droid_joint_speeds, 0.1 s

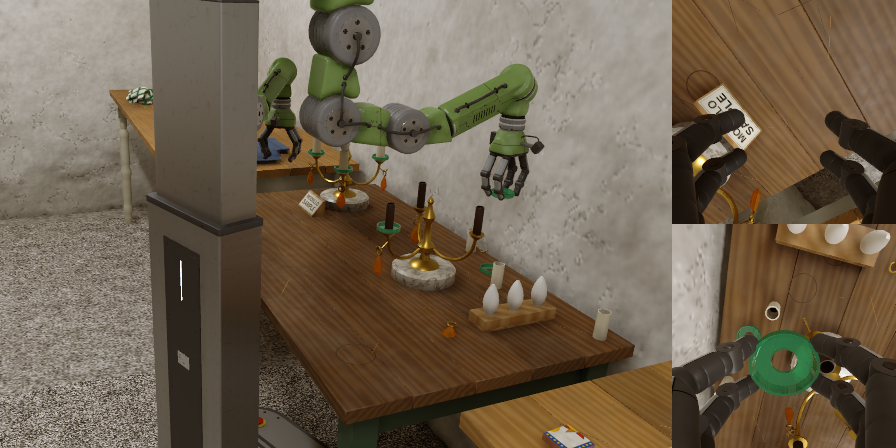R joints 20 -7 76 45 118 149 -76, 497 -353 259, 0 -1 -100, -100 9 0, 40, tips 19 -27 146, 18 29 146, -18 29 146, -18 -29 146. L joints 30 -13 63 59 54 -141 -32, 440 407 188, 0 0 -100, -55 83 0, 63, tips 19 40 147, 18 -39 146, -18 -40 147, -18 40 146. Torso joints 791. Base. Camera -895 -1159 722, 67 66 -34, 71 -70 5

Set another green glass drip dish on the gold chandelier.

[-0.63, -0.29, 0.47, -0.26, 0.03, -0.02, 0.45, 0.80, 0.000, 0.000, 0.000, 0.000, 0.000, 0.000, 0.000, 0.000, 0.000, 0.000, 0.000, 0.000, 0.00, 0.11, -0.28, 0.21, 0.05, -0.07, 0.06, 0.49, 0.000, 0.000, 0.000, 0.000, 0.000, 0.000, 0.000, 0.000, 0.000, 0.000, 0.000, 0.000, 0.018, 0.000, 0.000, 0.00]
